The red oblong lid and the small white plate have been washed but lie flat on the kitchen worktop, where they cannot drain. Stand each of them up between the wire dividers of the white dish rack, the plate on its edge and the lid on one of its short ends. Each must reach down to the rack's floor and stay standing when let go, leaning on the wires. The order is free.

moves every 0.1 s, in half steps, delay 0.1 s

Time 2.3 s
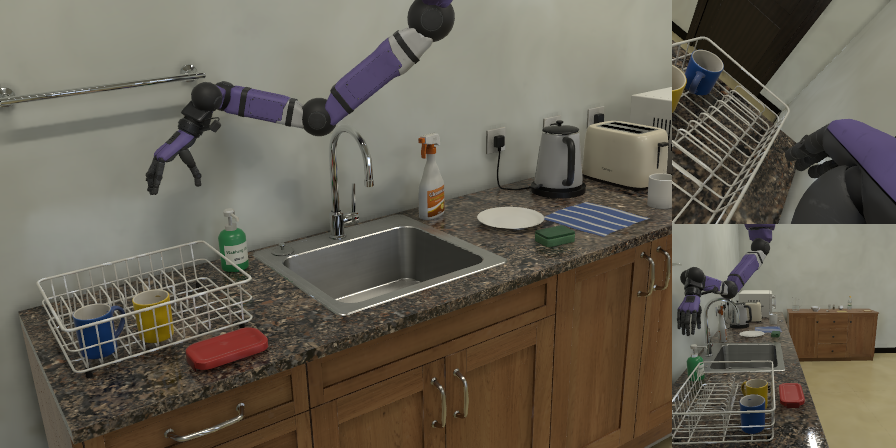C520 R391626689501600500415501448093t515490622i521603619m504605623r487605619l472601598e481593721

hold
Rt500498500i500502499
Rt500491498i500510495m500506497r500503499
Rt500482493i500519488m500512493r500507496l499506496
Rt500478486i500522483m500518487r500522486l498513490
Rt499483487i500516485m500518486r500523482l497519483
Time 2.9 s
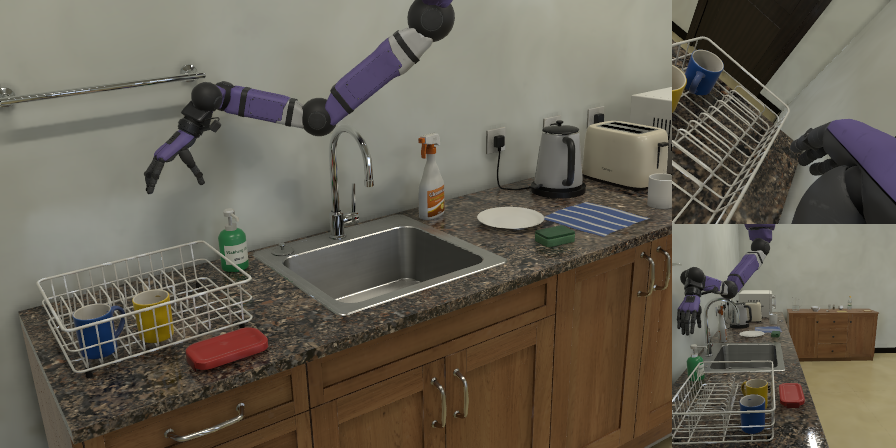C520 R391626689501600500415501448093t515472615i521622608m504617616r487615614l471608594e481593721

Rt498492491m500511490r500514488l497516482
Rt500496494i500503496m500508492
Rt501498497m500505496r500503496
Rt501500499i500500501m500501499r500501499l501499501
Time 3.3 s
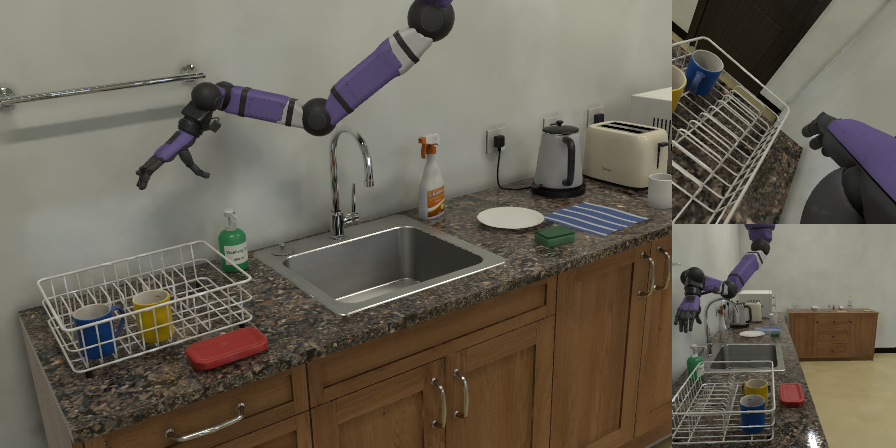C520 R391626689501600500415501448093t514463605i521630599m504631604r487630601l468624577e481593721

R504510488500496500500t501508506i500491509m500490510r500490509l503492510
R511526468500488500500t500510509i500488510m500488510l503491510
R518540443502476501500t500512509i500487510m500488510r500488509l502492509
R522542428503468503500t500510506i500494505m500494504l501498502
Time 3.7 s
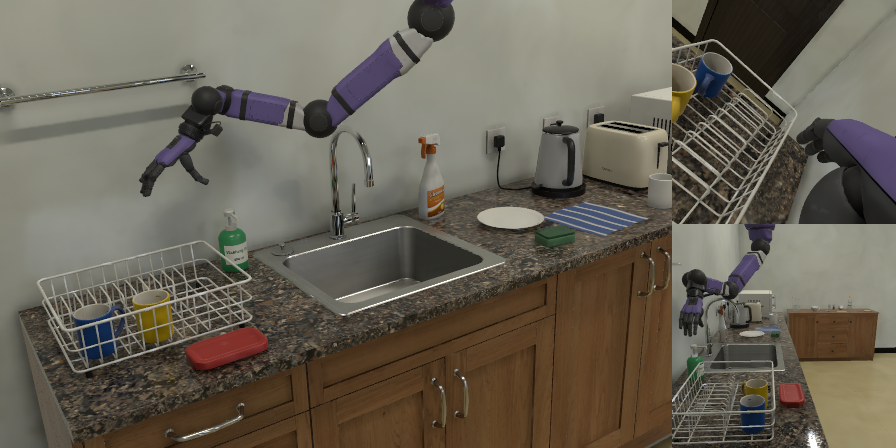C520 R393631683500600501419501441093t515473613i521619609m504620614r487620610l471615587e482595719

R524534422503464505500t500504502i500496503m500496502l501499501
R525524425504462508500r500499501l501498502
R525514428504462511500t500500499m500499501
R525508430504462511500t500501500i500498501l500498502
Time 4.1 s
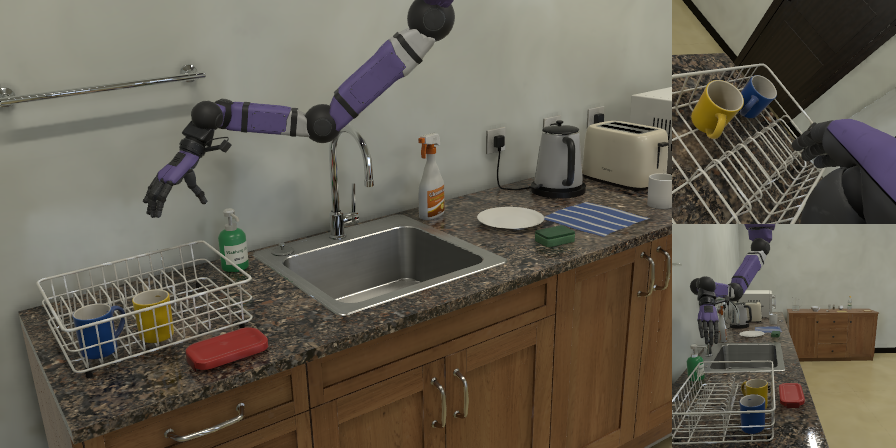C520 R397636668495600503438499422093t515478616i521615612m504616616r487617613l472613590e484597713

R529510429504462511500t501512505i500493503m500496502
R532514428503462513500t500504501i500498501m500499500
R539524426504464514500t500498499i500502499m500501500
R540532425506464515500
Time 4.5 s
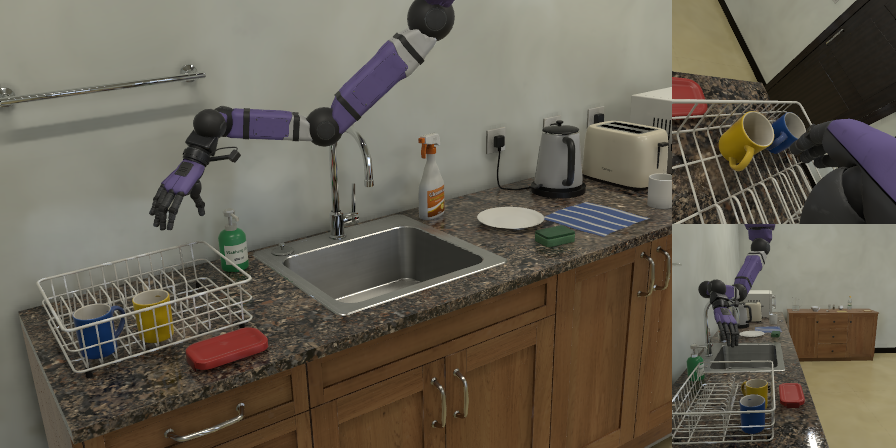C520 R404639653485599503461497408093t515483618i521612613m504615617r487617613l471612591e486598707

R539536429506464515500
R537534438506466512500
R528526453504470511500
R519518467502476507500
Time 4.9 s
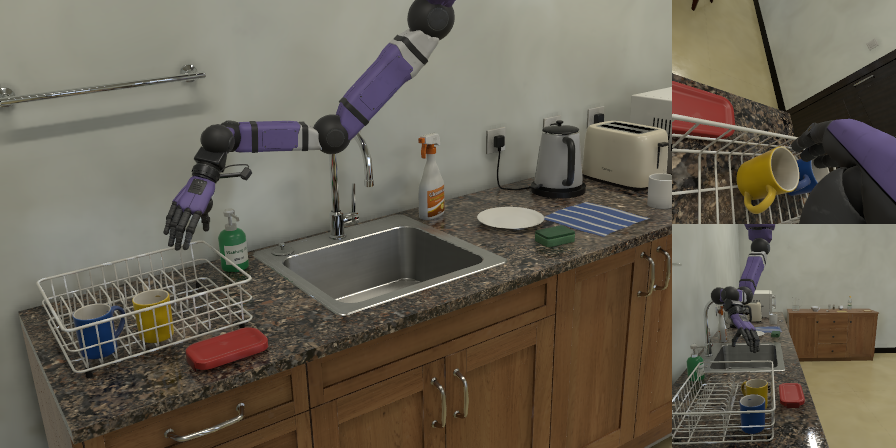C520 R411646640475597503484499401093t515479617i521614612m504616617r487617613l471612591e490601701

R508508483501484506500
R503502493
hold
hold
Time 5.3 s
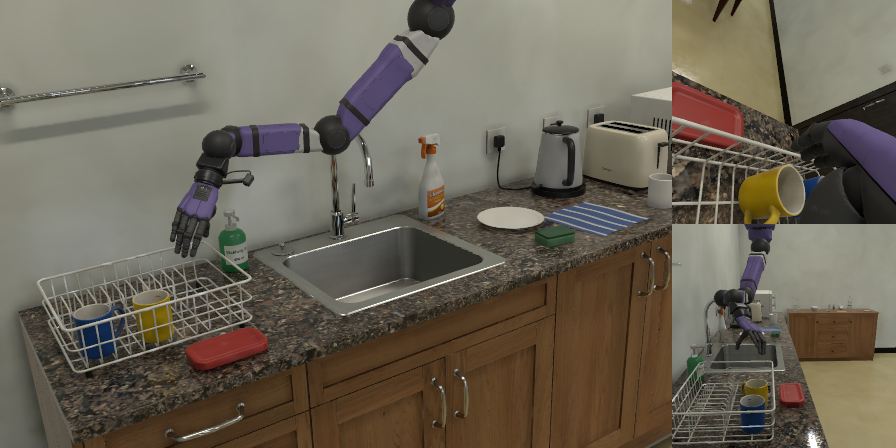C520 R412647638473596501492499400093t515479617i521614612m504616617r487617613l471612591e490601700

hold
B505500500
B518500500
B533500500
B541500500
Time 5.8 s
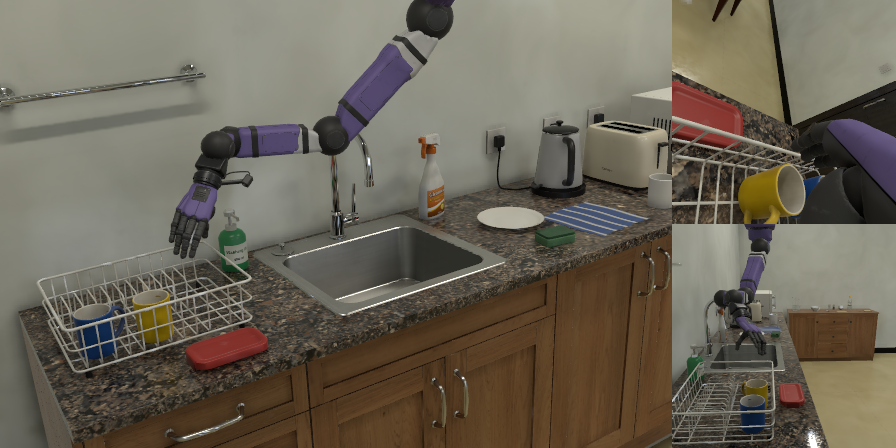C520 R409647636473596501491499400093t515479617i521614612m504616617r487617613l471612591e484601697

B537500500
B522500500
hold
hold
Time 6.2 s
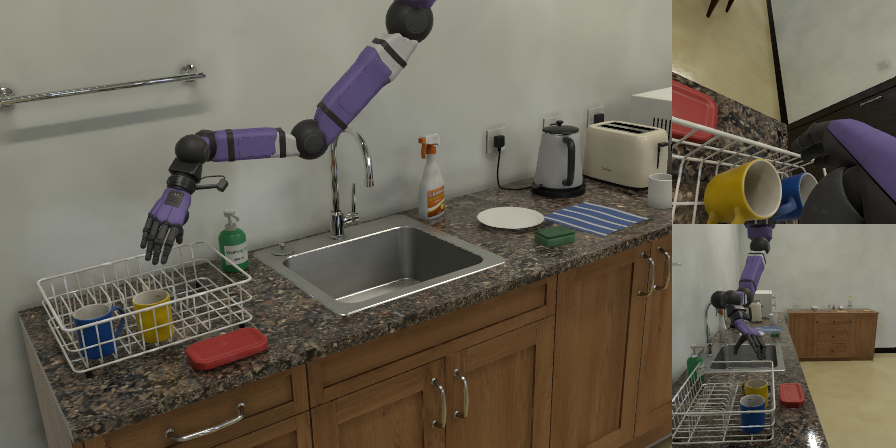C520 R397646629473596501491499400093t515479617i521614612m504616617r487617613l471612591e475601692

hold
hold
hold
hold
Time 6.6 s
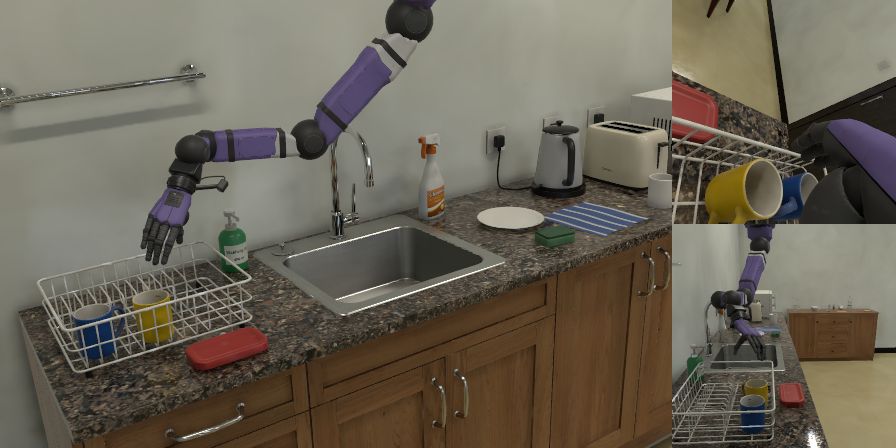C520 R398647629473596501491499400093t515479617i521614612m504616617r487617613l471612591e476601692

R509504489502492504500
R520508478502484507500
R540512460502474510500
R553514447501468511500
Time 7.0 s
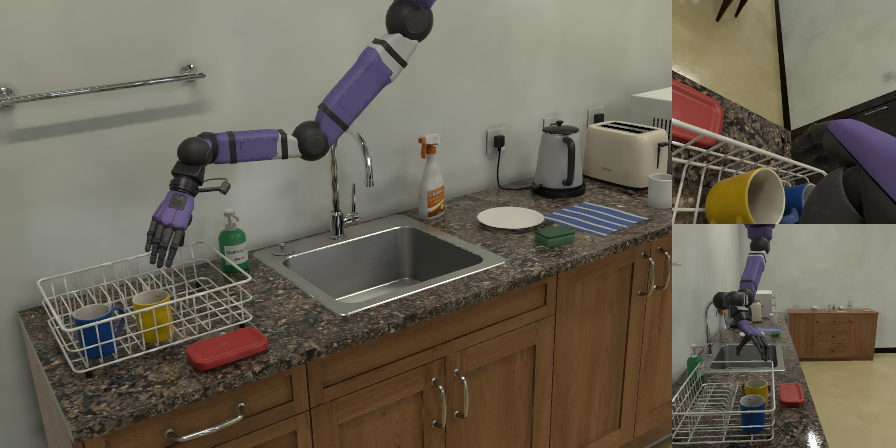C520 R402648625469595499502500400093t515479617i521614612m504616617r487617613l471612591e477602690

R570514433500466510500
R578512429498466509500
R582512427499466507500
R580514429502468507500
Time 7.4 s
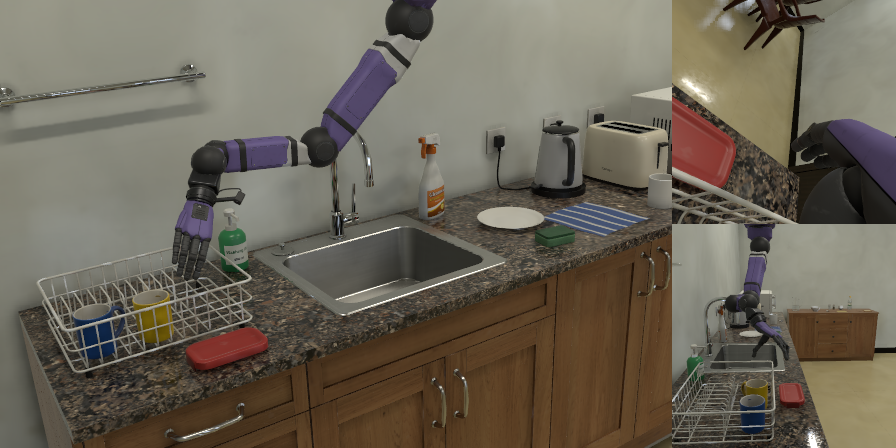C520 R417651611463593491526500403093t515479617i521614612m504616617r487617613l471612591e483606685

R582520430503468505500
R581528437503468505500
R576546451503468503500
R568560467502470501500
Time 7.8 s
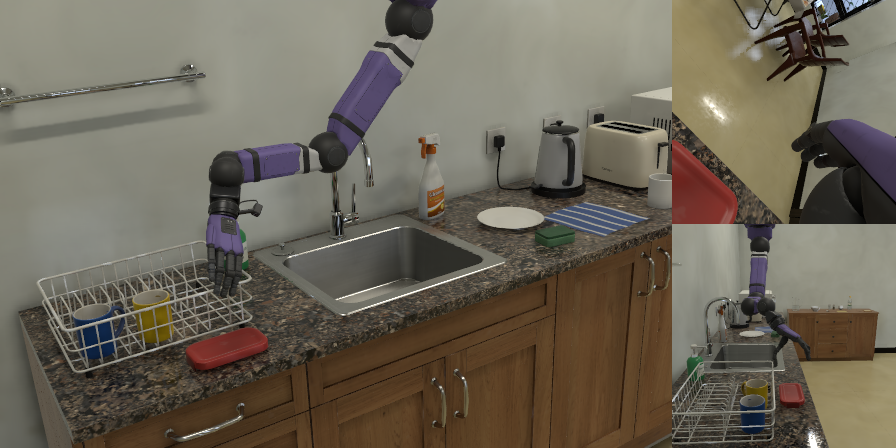C520 R433657598463592485547504412093t515479617i521614612m504616617r487617613l471612591e488608679

R547560486497478500500
R530552498496486499500
R512530504498492499500
R503510500
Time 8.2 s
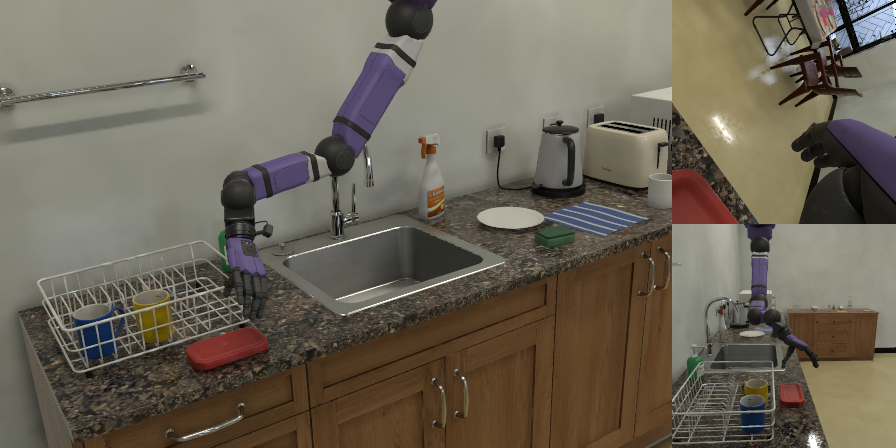C520 R441667596465591479557503418093t515479617i521614612m504616617r487617613l471612591e491609679

hold
R500500500
R500504500
R495526496
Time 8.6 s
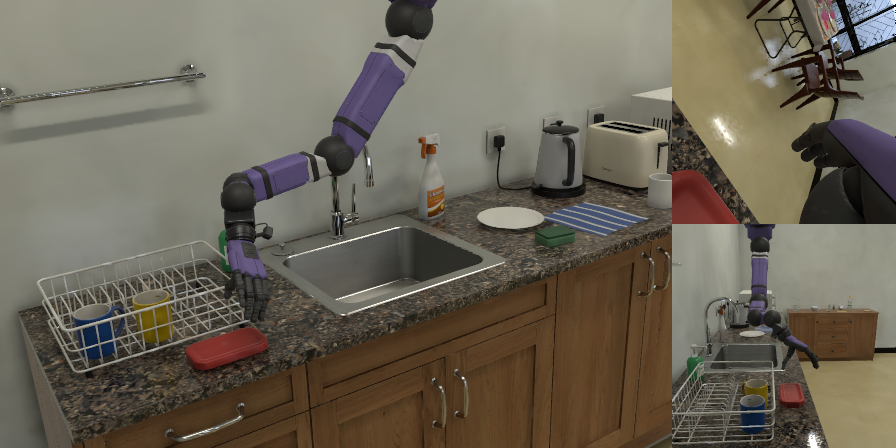C520 R440667596465591479557503418093t515479617i521614612m504616617r487617613l471612591e491609679

R492552491500502500500
R488570486
R488574486
R492568491
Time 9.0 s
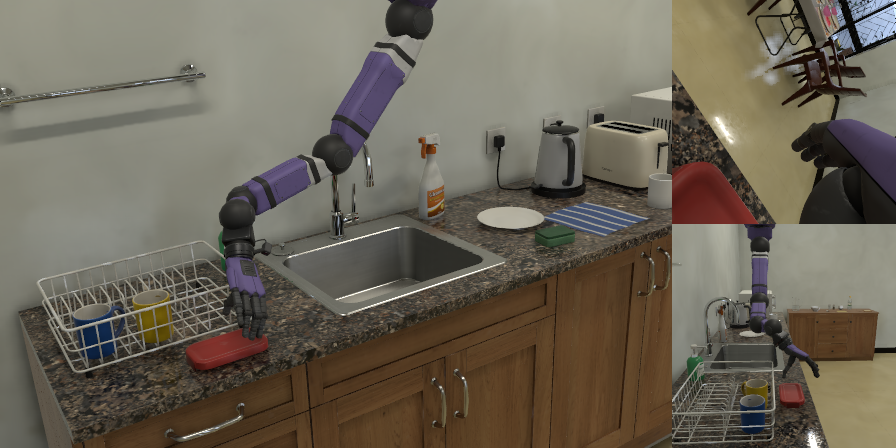C520 R439680594466592480557503418093t515479617i521614612m504616617r487617613l471612591e489607676

R497554497
R500530500
R500510500
hold
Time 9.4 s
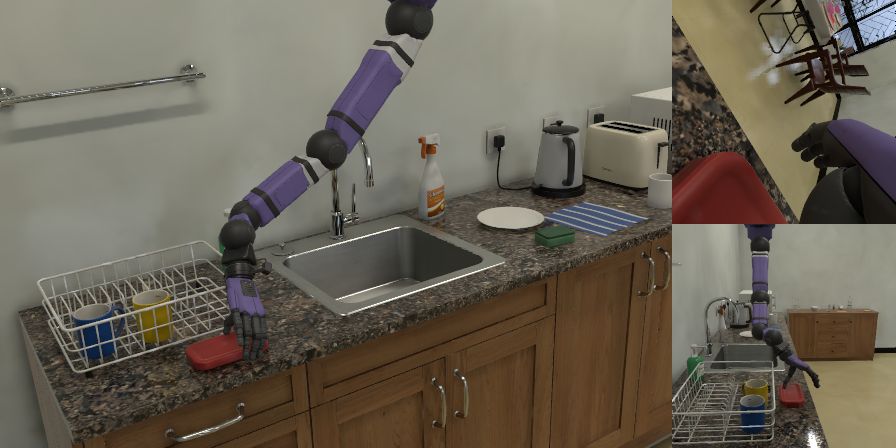C520 R438687593465591479557503418093t515479617i521614612m504616617r487617613l471612591e487604674

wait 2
R500504500
R500506500
R500506500
R500506500
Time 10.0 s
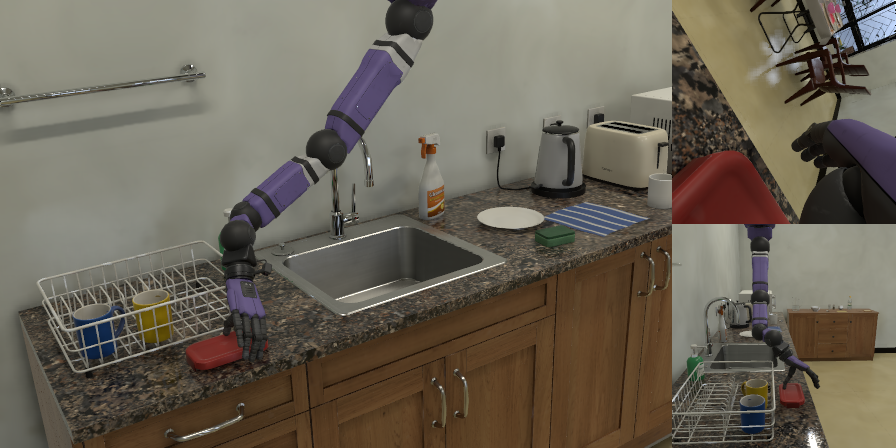C520 R438688593465591479557503418093t515479617i521614612m504616617r487617613l471612591e486604674

R500508500
R498508499
R500508500
R500506500
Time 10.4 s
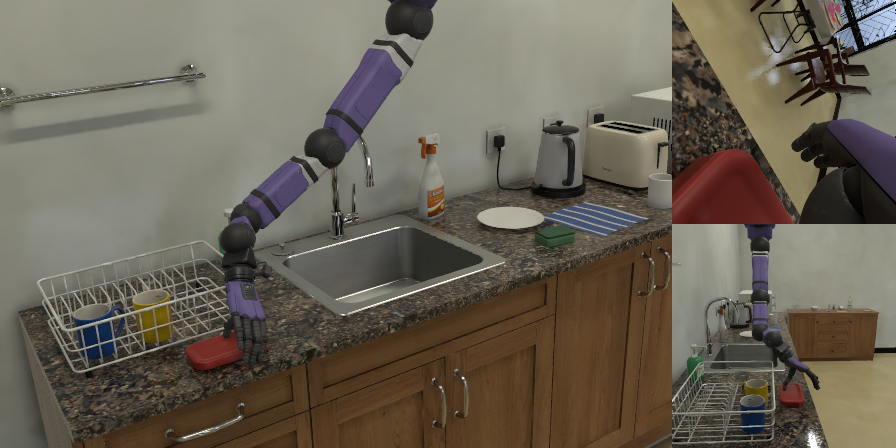C520 R438689593465591479557503418093t515479617i521614612m504616617r487617613l471612591e485603673

R502508501
R501506498
R500500500
hold
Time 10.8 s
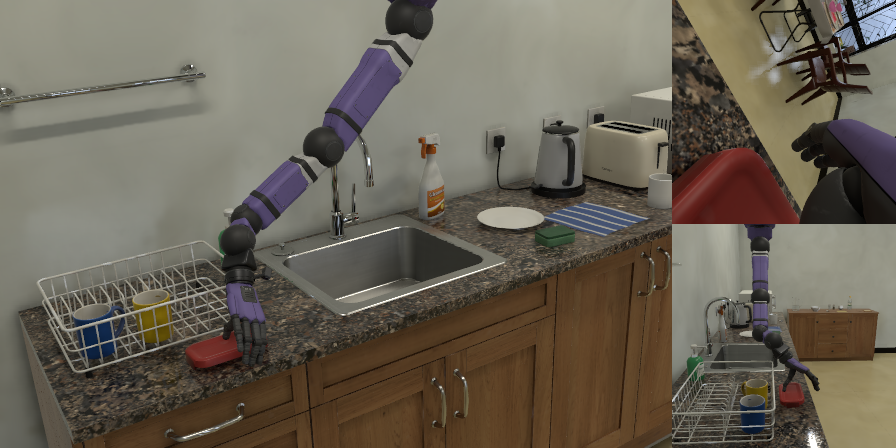C520 R438690593465591480557504418093t515478616i521614612m504616617r487617613l471612591e485602673

hold
hold
hold
hold
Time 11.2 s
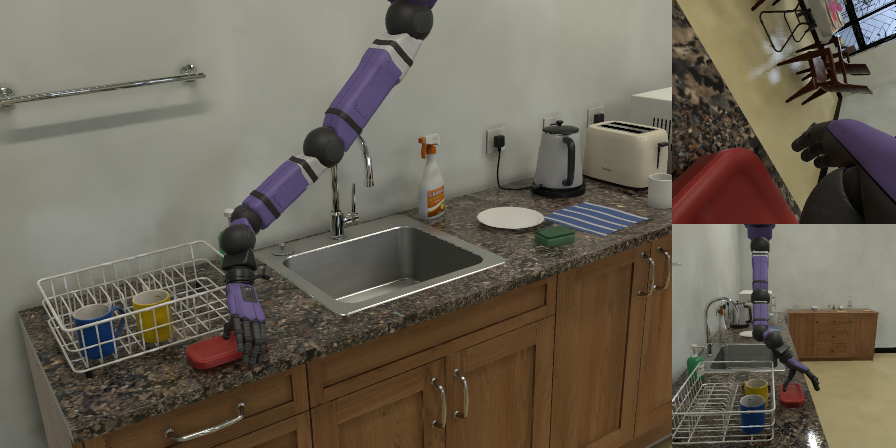C520 R438690593465591480557504418093t515479616i521614612m504616617r487617613l471612591e485602673

R505500494
R509500489
R510500485t501501499
R510500485
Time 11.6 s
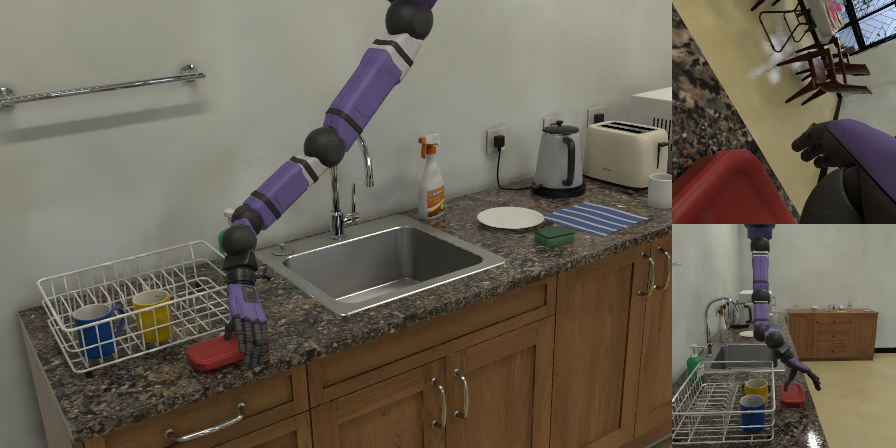C520 R439690592465591480557504418093t514479616i521614612m504616617r487617613l471612591e485602672

R508500486
R508500491t501499500
R502490494
R501480498
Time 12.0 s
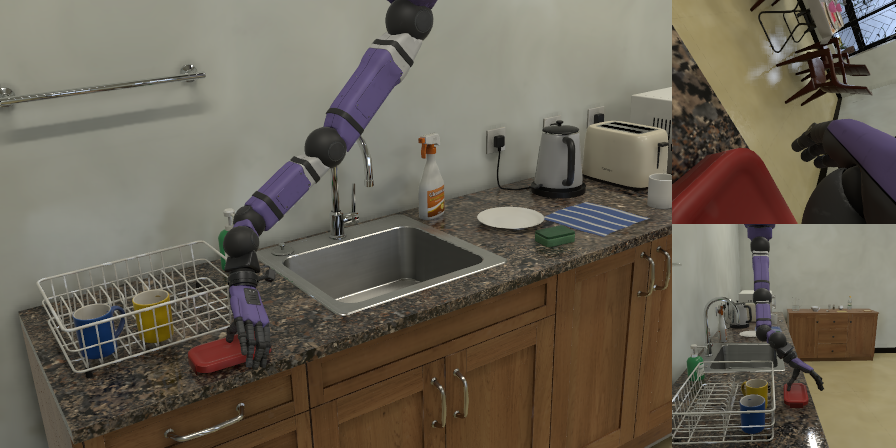C520 R441689589465591480557503418093t515479616i521614612m504616617r487617613l471612591e486602671

R495470509
R489470520
R489480517t499500500
hold
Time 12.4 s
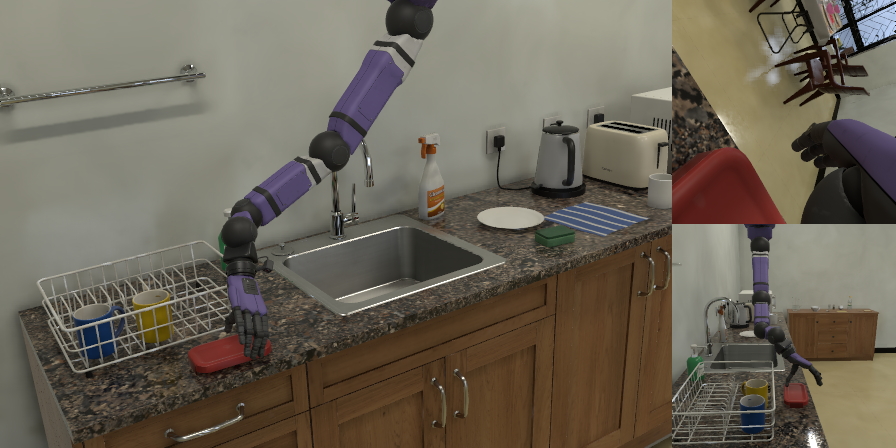C520 R439684592465591479557503418093t516479616i521614612m504616617r487617613l471612591e488605674

R503500500
hold
hold
R504502521500504500500
R507504542500506500500
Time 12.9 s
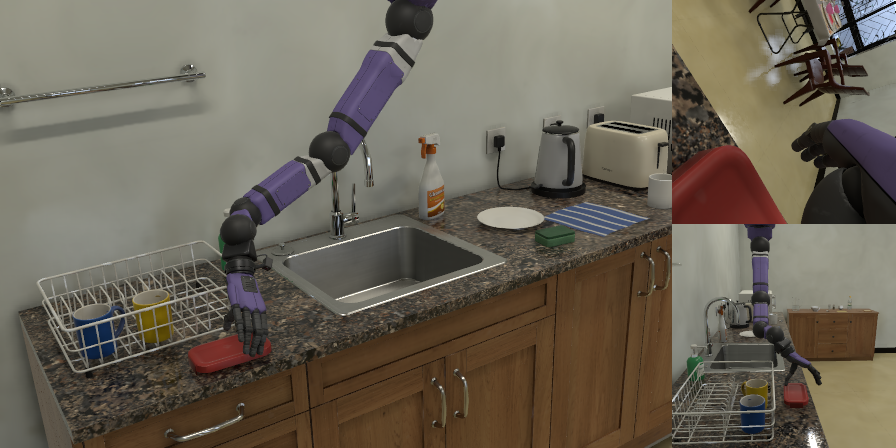C520 R439684593465591480556503417093t515479616i521614612m504616617r487617613l471612591e489607676

R511514553500508500500
R507520539499506502500
R504530521500504500500
R501534508
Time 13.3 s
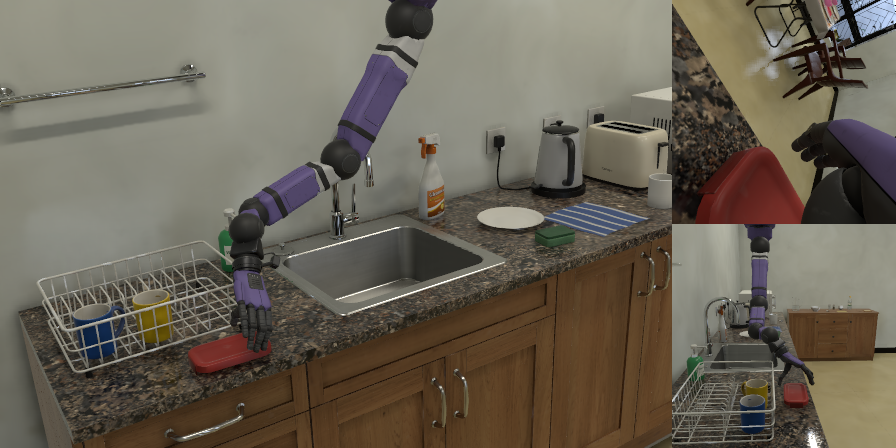C520 R441688602464591481552503415093t515479616i521614612m504616617r487617613l471612591e495613682

R498522499
hold
hold
hold
Rt500506504i500493505m500491505r500491505l500492506
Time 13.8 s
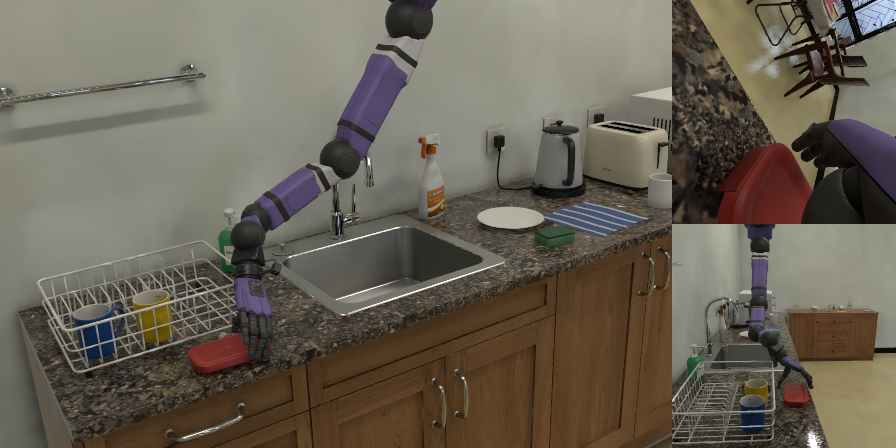C520 R441691601464591481552503415093t515479616i521614612m504616617r487617613l471612591e494612681

Rt500512506i500489507m500487506r500488507l500489508
Ri500488506m500487505r500488505l500489507
Ri500487505m500489502r500489502l501491506
Ri500498501m500489501r500489500
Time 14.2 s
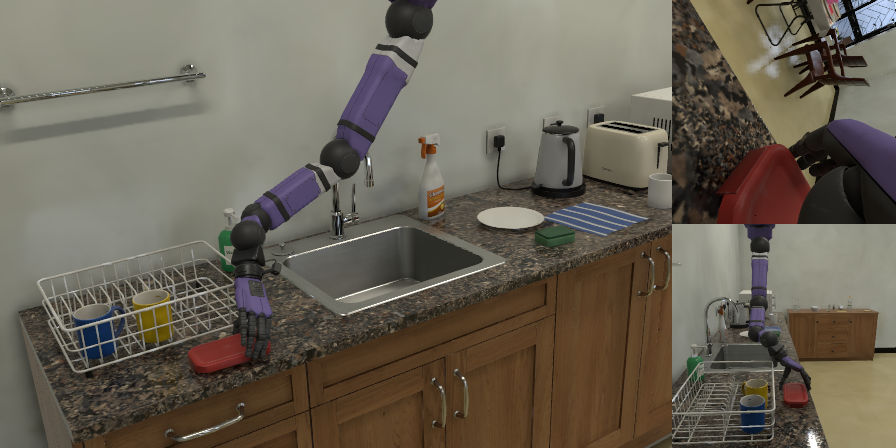C520 R441691601464591481552503415093t515489621i521603619m504603623r487604619l471600599e494612681

Rt500491495i500502499m500488500r500488500
Rt501512501i500494501m500498500r500499500
Rt501535502i500484503m500497500
Rt503551500i499477504m500494501
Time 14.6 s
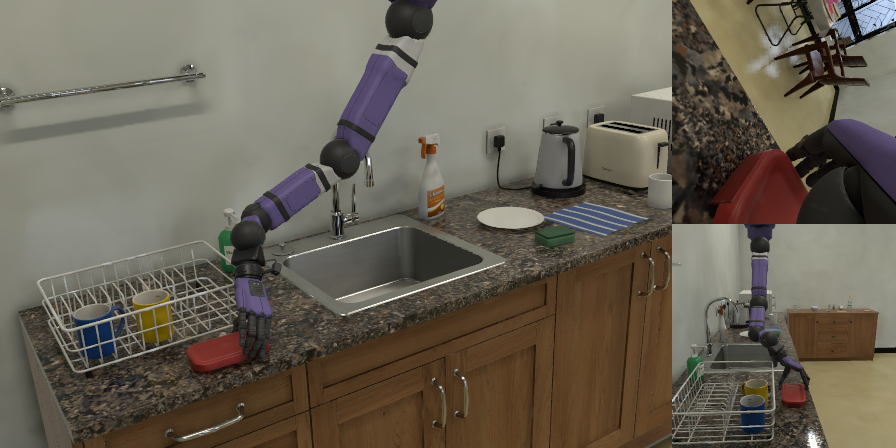C520 R441691601464591481552503415093t515488620i521600620m504596623r487595619l472596601e494612681

Rt502544499m500487500r500502500
Rt502547497i499469504m500479499r500495500l500496502
Rm500478499
hold
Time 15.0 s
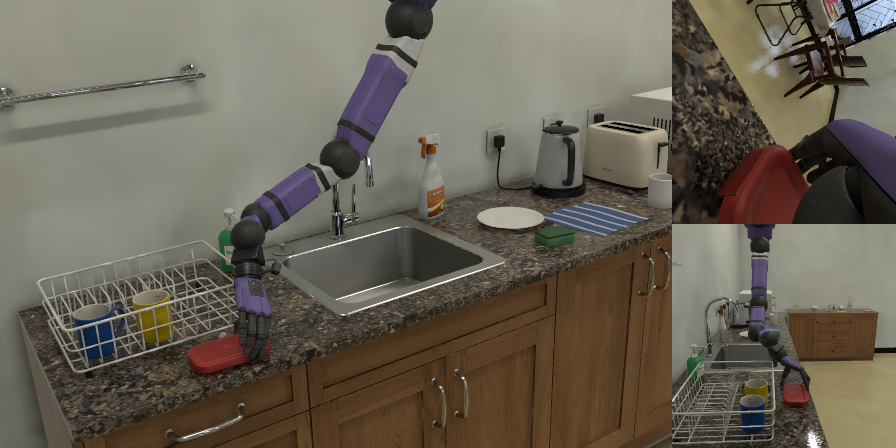C520 R441690601464591481552503415093t515493622i520602619m504599623r487595619l472594602e494612681

Rt502548497i500470504
hold
hold
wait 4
R503478497t501550496i500472503m501482499
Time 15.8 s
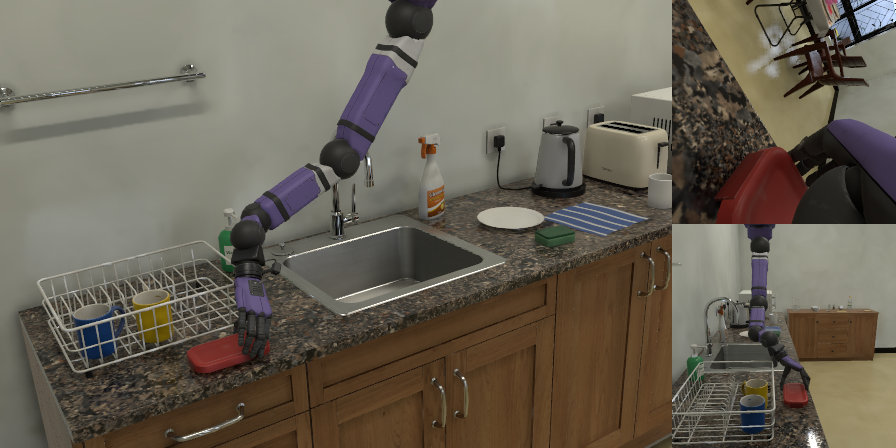C520 R441690601464591481552503415092t515491622i520600620m504597623r487592619l472592603e494612681

R506450492
R508420481499504502500
R509406473496508502500
R500410472490518502500
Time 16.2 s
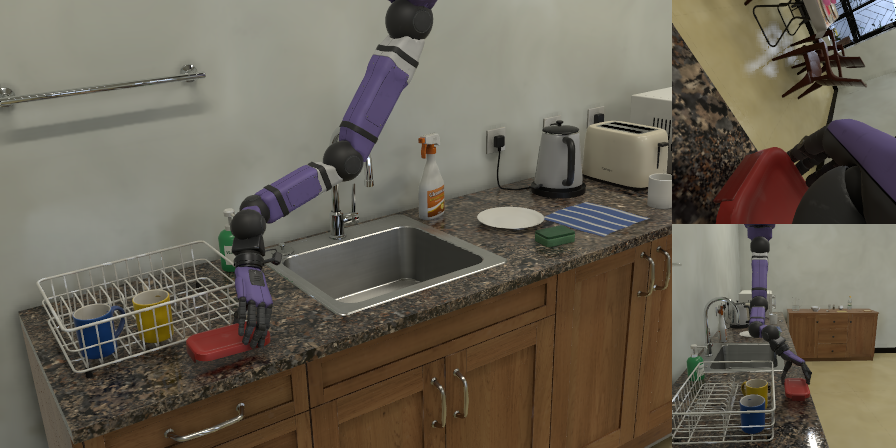C520 R442679599463591481551503414092t513492622i521600620m504598623r487592619l472592603e497614682

R489422476483528505500
R481434479481534505500t504549496m500481499
R477442484479534504500
R474446487480534502500
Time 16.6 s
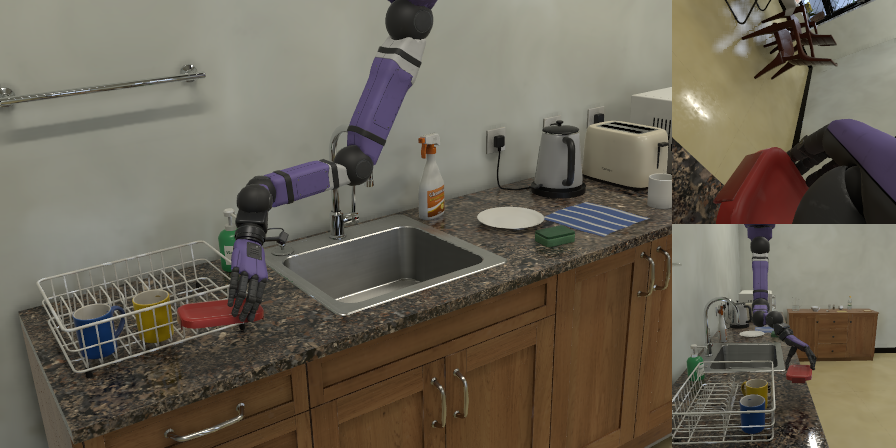C520 R439663594457588480533494406092t514492622i521600620m504598623r487592619l472592603e504618684

R473448489480536502500
R471450492480536502500
R470454496479536501500
R468456502479534501500
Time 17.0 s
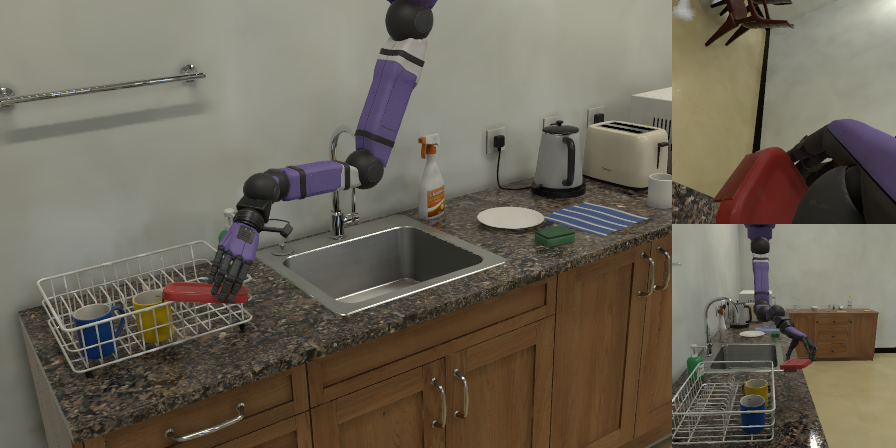C520 R433653592451585479509481402092t514492622i521600620m504598623r487592619l472592603e510621686

R465460505482536501500
R461462510482536501500
R462468513481536498500
R461474520483536496500
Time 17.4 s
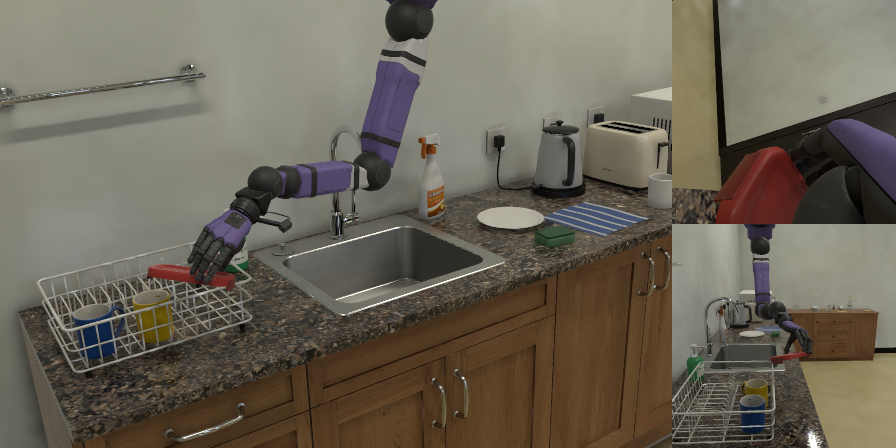C520 R426644593447582480484467407092t514492622i521600620m504598623r487592619l472592603e513622686

R461476520484536497500
R458478523485538496500
R457482527485538496500
R458484530485538496500
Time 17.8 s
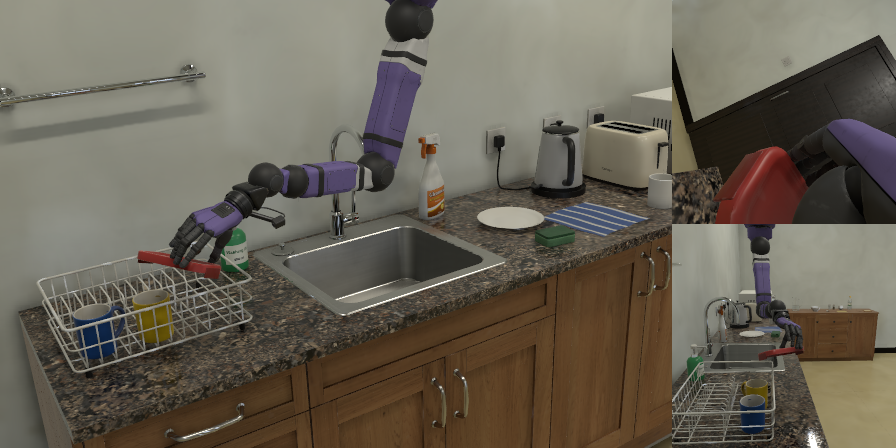C520 R417640598445582485459458419092t514492622i521600620m504598623r487592619l472592603e514622685

R461488533487536494500
R462488534485536493500
R461488538485538493500
R464490538485538493500t504549496
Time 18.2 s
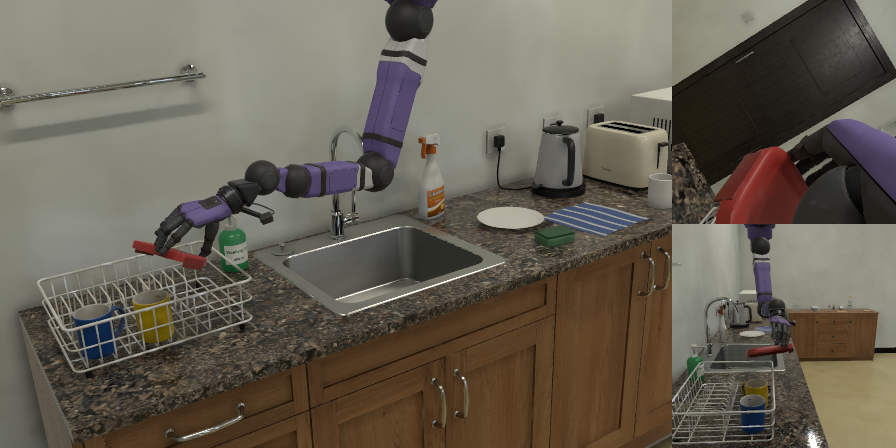C520 R409637605446584490438453437092t514492622i521600620m504598623r487592619l472592603e513621682

R466488536485536493500
R467490538484536495500
R468488536482536493500
R470488535482536493500
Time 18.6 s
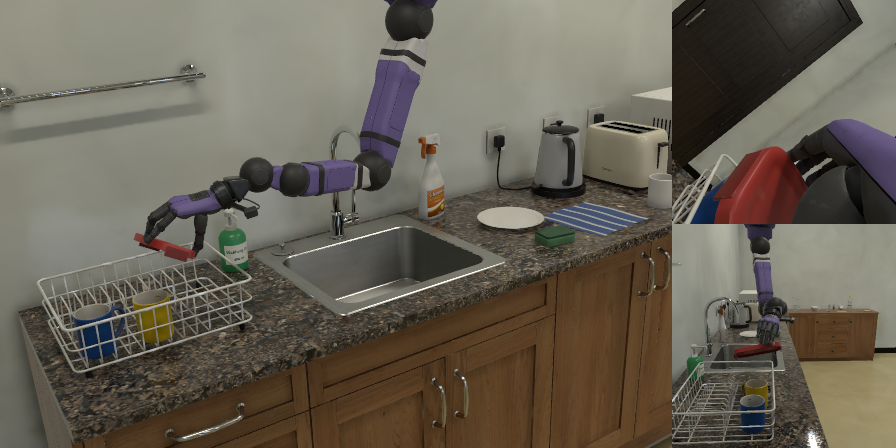C520 R402635613448585494423450461092t516492622i521600620m504598623r487592619l472592603e511619678

R470488535482534493500
R471488536481534492500t501549496i500473503
R473490537481534492500
R474488536481534492500
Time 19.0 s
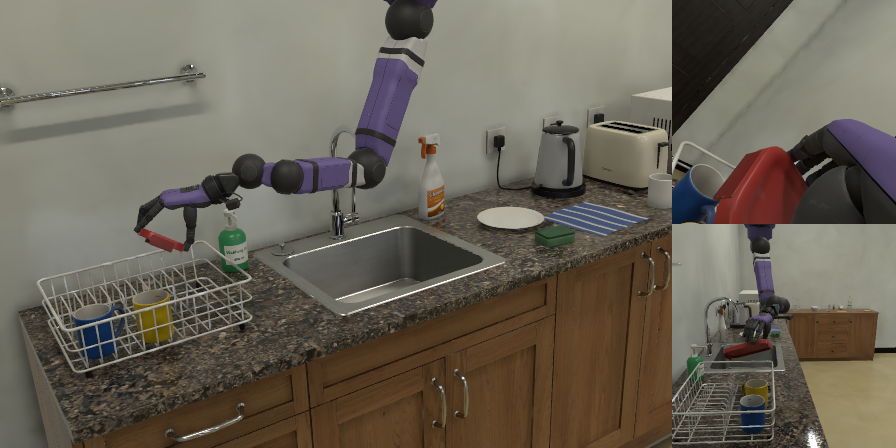C520 R396633620452587494413451488092t516492622i521600620m504598623r487592619l472592603e507616674

R475490534481534492500
R475492534479534491500
R475494534478534492500
R477494535478532492500
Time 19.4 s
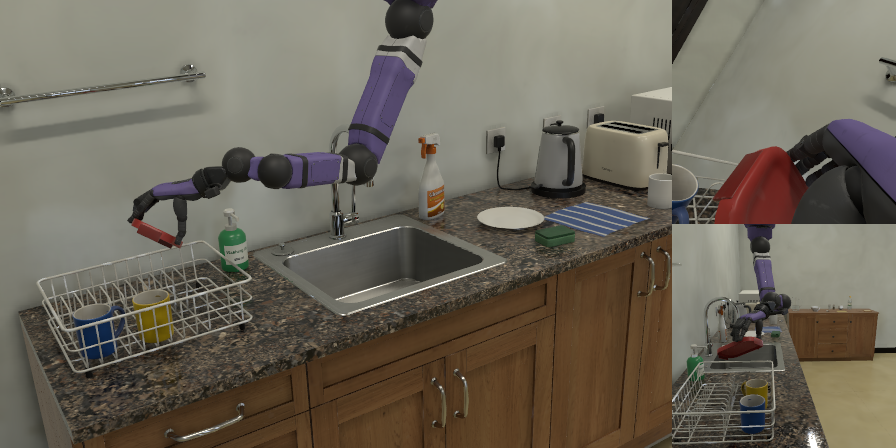C520 R391631627455589492411457517092t515492622i522600620m504598623r487592619l472592603e502611670

R477494535478532492500
R477496535479532491500
R478498534479532491500
R478500536478532490500
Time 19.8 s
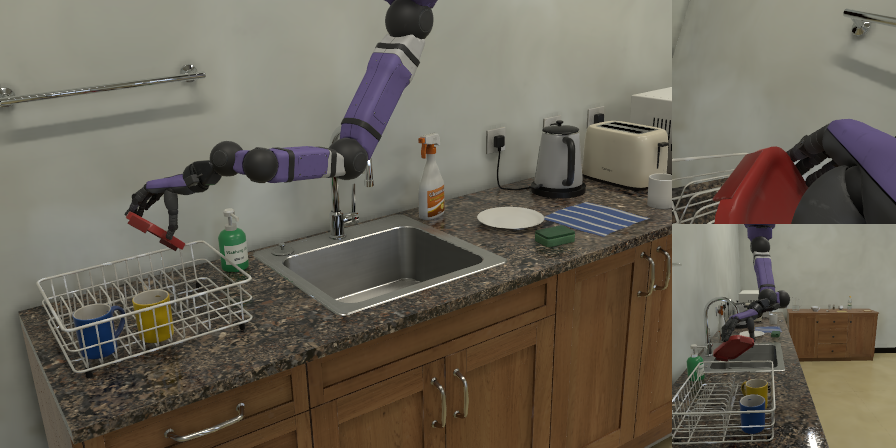C520 R387630634458590488416467543092t515492622i522600620m504598623r487592619l472592603e495606666

R478502536478532490500
R478504536478532490500
R481506536479532491500
R483508540480532489500
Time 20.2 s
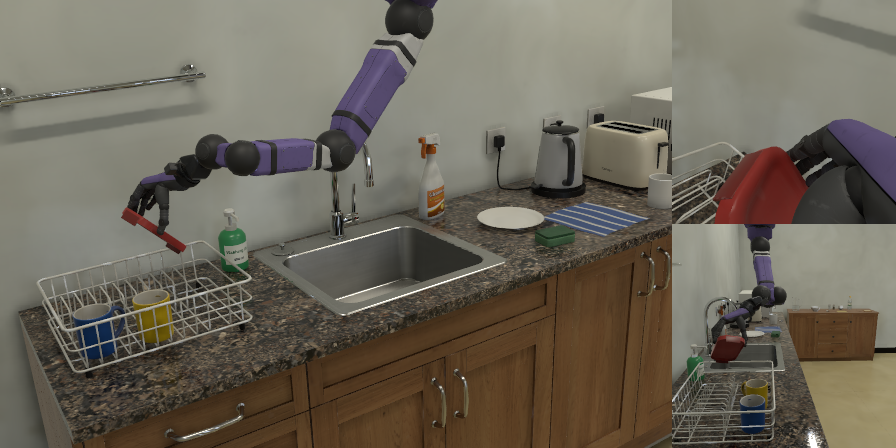C520 R382631641461590482427481565092t515492622i522600620m504598623r487592619l472592603e488600665

R486510537480530489500t501548497r500499500
R486508533485526490500
R491508524488518493500
R496502512494510495500
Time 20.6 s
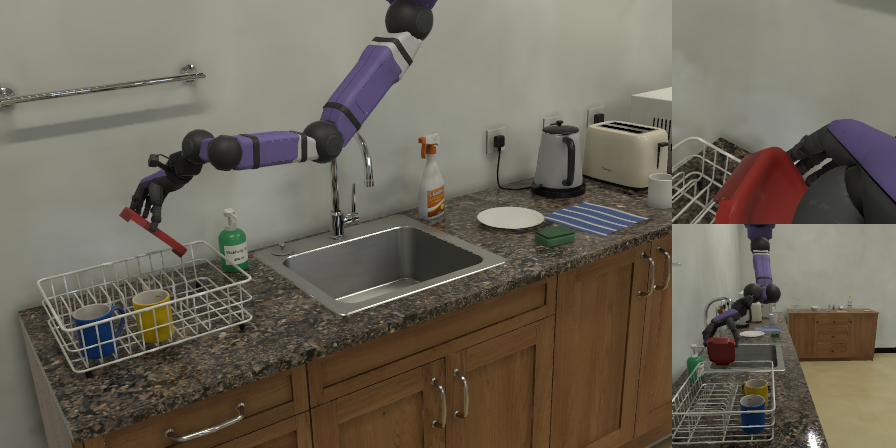C520 R380633648463591479441495580092t514492622i522600620m504598623r487592619l472592603e483595665

hold
hold
R500502500
R498504499499500502500
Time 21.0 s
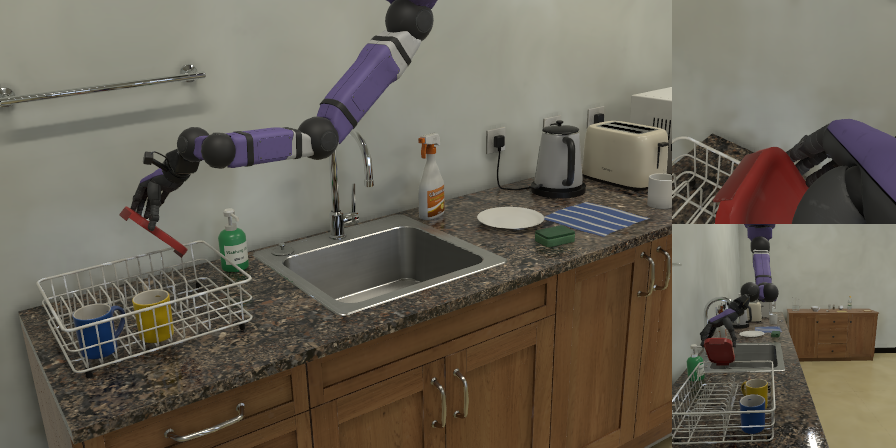C520 R379633649464591478443497582092t514492622i522600620m504598623r487592619l472592603e482594665

R495524493496502505500
R492546488493506505500
R490556487493506505500
R489548488495504506500
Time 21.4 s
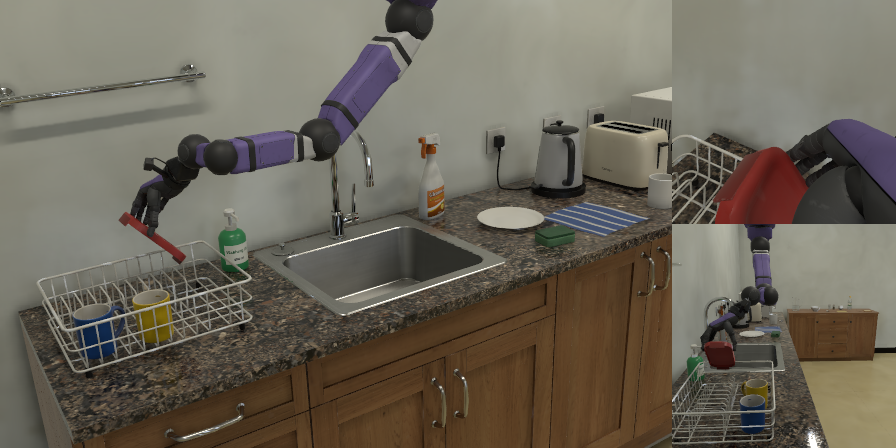C520 R378639648461589476445498584092t514492622i522600620m504598623r487592619l472592603e483596665

R492538494495502506500
R495524496494500508500t503548497i499474503
R502512501493500512500
R507504503493500515500
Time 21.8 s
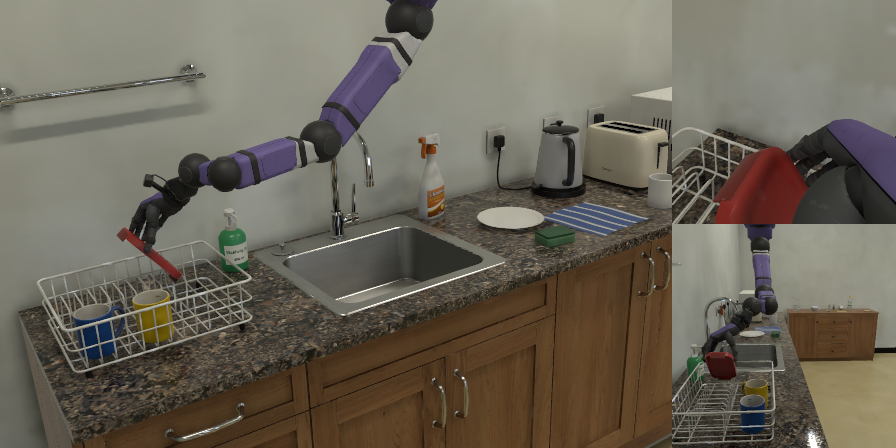C520 R376646646456586473446499584092t514492622i522600620m504598623r487592619l472592603e485599667

R512500504493500515500
R515498507492500514500
R515500510492500514500
R517500511492502514500
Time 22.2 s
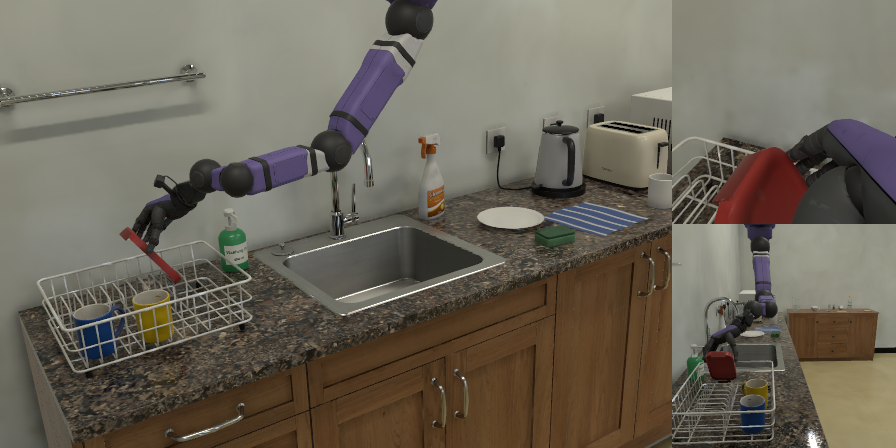C520 R379646648448580469447498584092t514492622i522600620m504598623r487592619l472592603e492607672

R515498510492502514500
R517500508493500515500
R517502508493500515500t504548497m499481499
R518504507493500515500
